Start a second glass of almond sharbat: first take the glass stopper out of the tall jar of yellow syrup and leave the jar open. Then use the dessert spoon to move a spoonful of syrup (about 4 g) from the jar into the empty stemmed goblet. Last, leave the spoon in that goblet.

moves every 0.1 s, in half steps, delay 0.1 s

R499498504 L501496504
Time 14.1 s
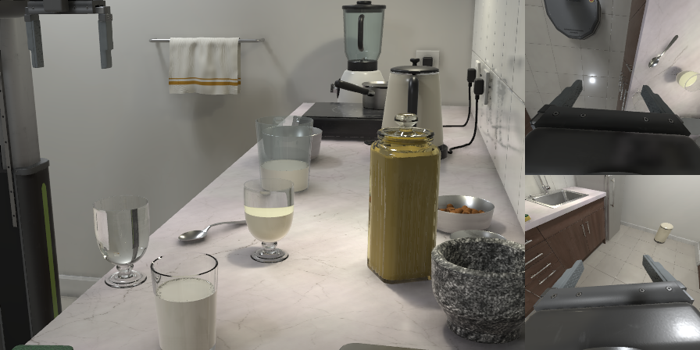C514 R245546481526538411406489467110e241541601 L422524524500600500598500479110e474446570

L508498503501504498500
L520500498502508494495
L539504490503516491500
R499500502 L559508482505526485494
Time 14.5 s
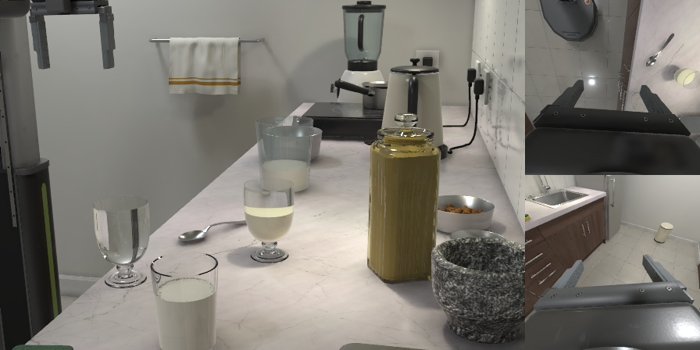C514 R245546481526538411406489467110e241541601 L425525523503600501597498475105e474449570

L578510475509534480500
L593512468510540476495
L604512465511544474500
L607512464511546472494
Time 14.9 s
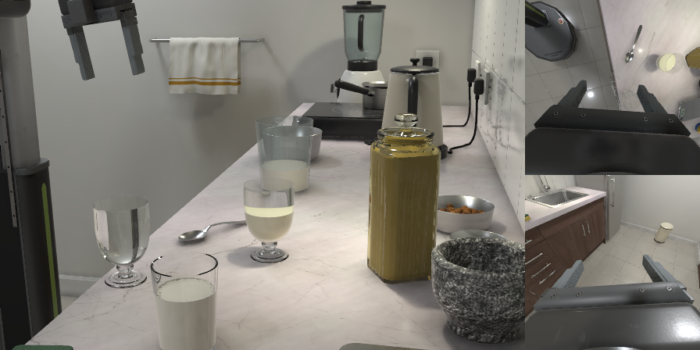C514 R245546481526538411406489467110e241541601 L443528516518598505585487449094e476462571

R497498503 L607510464510546472500
L607510464510546472495
L609508465512548470500
L609506465510548470494
